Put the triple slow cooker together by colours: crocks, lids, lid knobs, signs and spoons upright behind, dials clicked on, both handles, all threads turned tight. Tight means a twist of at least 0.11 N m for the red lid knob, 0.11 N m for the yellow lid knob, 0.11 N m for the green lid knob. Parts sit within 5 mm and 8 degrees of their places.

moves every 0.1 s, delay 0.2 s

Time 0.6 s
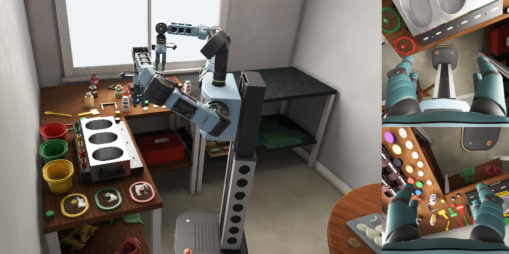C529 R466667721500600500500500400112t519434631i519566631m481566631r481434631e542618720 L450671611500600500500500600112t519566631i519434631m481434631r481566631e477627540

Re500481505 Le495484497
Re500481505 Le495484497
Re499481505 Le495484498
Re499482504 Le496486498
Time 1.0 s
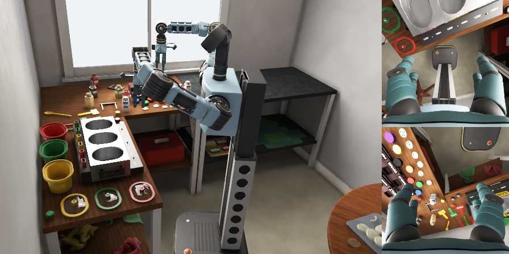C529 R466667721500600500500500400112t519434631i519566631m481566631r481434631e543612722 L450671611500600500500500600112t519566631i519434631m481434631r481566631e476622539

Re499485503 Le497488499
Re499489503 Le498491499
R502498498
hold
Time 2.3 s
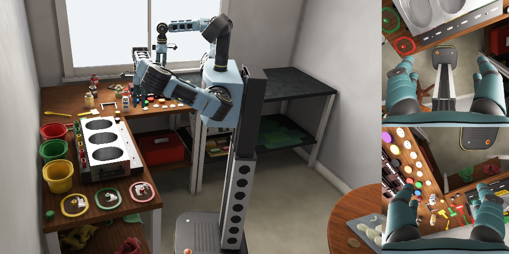C529 R467668722498600496498496400112t519434631i519566631m481566631r481434631e545609724 L450671611500600500500500600112t519566631i519434631m481434631r481566631e474617538

R505519495486500504500e511538517
R501523489484498505500e506544518
R496525481483495505500e501548518 L501499498
R490525472483492505500e493550517
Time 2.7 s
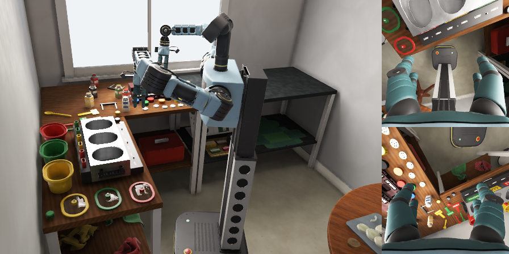C529 R468673721494598483497483402112t519434631i519566631m481566631r481434631e548616728 L450671611500600500500500600112t519566631i519434631m481434631r481566631e474617538

R485523463484488505500e485549515
R479519454486485505500e474546513
R475514448489481505500e464541511
R474508443492478504500e457533508
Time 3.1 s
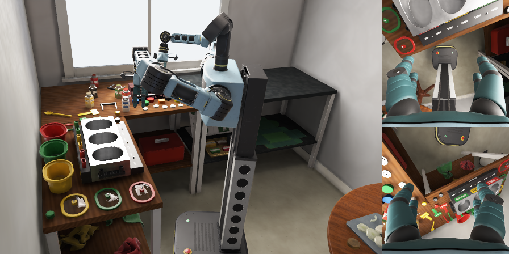C529 R464681710493592462510462408112t519434631i519566631m481566631r481434631e545636735 L450671611500600500500500600112t519566631i519434631m481434631r481566631e474617538

R474502442496476504500e451523504
R477496443501475504500e448514500
R480492447505475505500e449499497 Le500497501
R483488454509476505500e453488493
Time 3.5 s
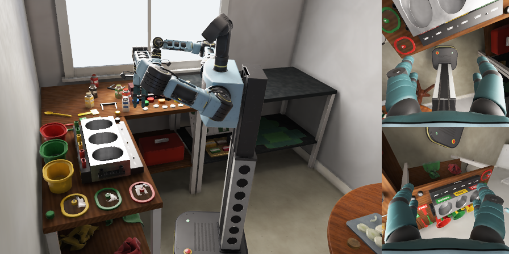C529 R457683692500589455534458416112t519434631i519566631m481566631r481434631e530645736 L450671611500600500500500600112t519566631i519434631m481434631r481566631e474617538

R486485462513477505500e456475490
R488482471517479505500e460465488
R491483482519483505500e470462487
R493483490519487505500e478463487
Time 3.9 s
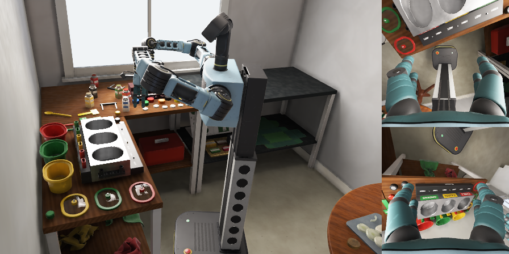C529 R452680679506594466557469424112t519434631i519566631m481566631r481434631e516640733 L450671611500600500500500600112t519566631i519434631m481434631r481566631e474616538

R495483497519490504500e484464487
R497483502517493504500e489466487
R497485505515495503500e493470488
R498487505513497503500e496475490
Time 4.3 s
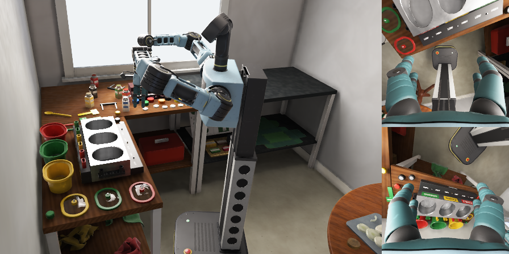C529 R450675677503599487568488428112t519434631i519566631m481566631r481434631e510628728 L450671611500600500500500600112t519566631i519434631m481434631r481566631e474616538

R499490505510498502500e498481492
R500493503
hold
hold
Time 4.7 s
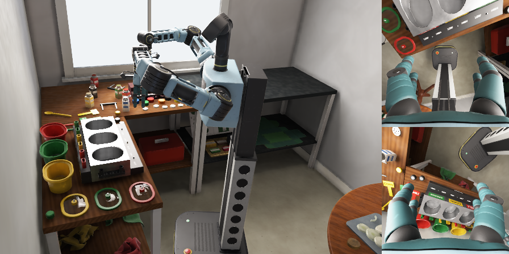C529 R449672679501600499570499429112t519434631i519566631m481566631r481434631e510621726 L450671611500600500500500600112t519566631i519434631m481434631r481566631e474616538

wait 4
R502499498
R503498498
hold
hold
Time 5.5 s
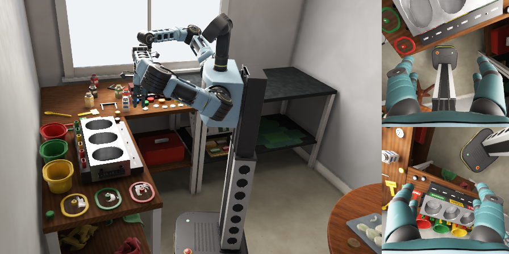C529 R449671679501600500571499429112t519434631i519566631m481566631r481434631e510621726 L450671611500600500500500600112t519566631i519434631m481434631r481566631e474616538

R501499498
hold
hold
hold
Lt500506498i500494498m500494498r500505498
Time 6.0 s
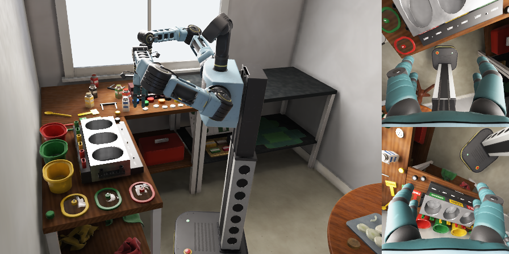C529 R449671679501600499571499429112t519434631i519566631m481566631r481434631e510621726 L450671611500600500500500600112t519566631i519434631m481434631r481566631e474616538

Lt500515492i500485492m500485492r500515492
Lt500523486i500476486m500476486r500524486
Lt500523484i500476484m500476484r500524484
Lr500517487
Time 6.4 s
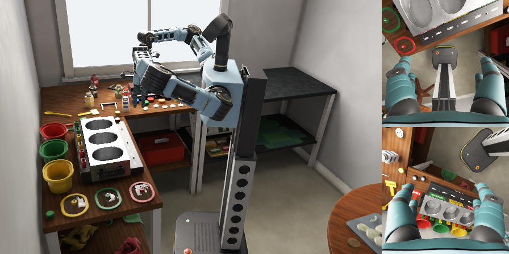C529 R449671679501600499571499429112t519434631i519566631m481566631r481434631e510621726 L450671611500600500500500600112t519575627i519426628m481426628r481573628e474616538

hold
hold
hold
L499501493500501500500t500492505i500507505m500507505r500492505
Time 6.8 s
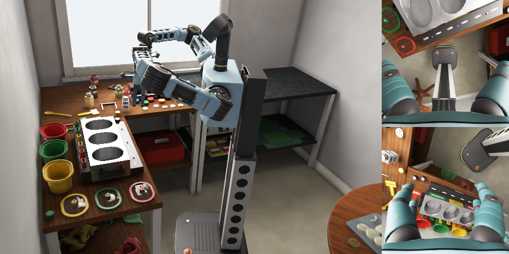C529 R449671679501600499571499429112t519434631i519566631m481566631r481434631e510621726 L450671611500600500500500600112t519594613i519406614m481406614r481594614e474616538

L497503486500503500500t500487508i500513508m500513508r500487508
L494507474500506500500t500488507
L491510464500509500500t500495503i500510506m500510506r500490506
L487513453500514500500t500496503i500503502m500503502r500496503
L484516445500518500500r500498501
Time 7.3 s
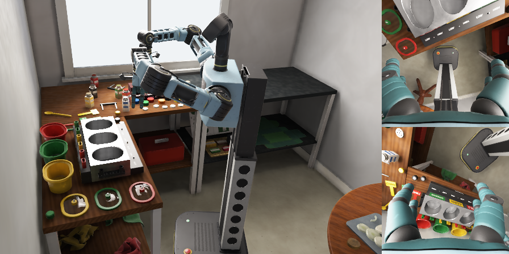C529 R449671679501600499571499429112t519434631i519566631m481566631r481434631e510621726 L449672606500600500504500600112t519582621i519417621m481417621r481583621e475618532

L482518439500522500500t500489505i500511505m500511505r500488505
L482518436500525500500t500499501i500502501m500502501r500499501
L482519436500527500500
L482518436500528500500t500504498r500504498
